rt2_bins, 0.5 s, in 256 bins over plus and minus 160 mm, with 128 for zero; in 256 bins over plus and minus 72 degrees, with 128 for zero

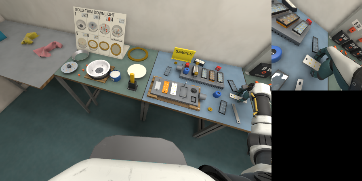R 483 -647 15, 0 -1 -100, 91 -41 0, 44, tips 15 17 124, 24 76 125, 7 76 125, -10 40 66, -21 39 60. Base. Camera 73 -1 646, 56 4 -83, 7 -100 -1

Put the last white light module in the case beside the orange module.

0 128 128 128 128 128 128 174 128 133 128 128 121 128 128 121 128 128 128 128 128 128 128 128 128 128
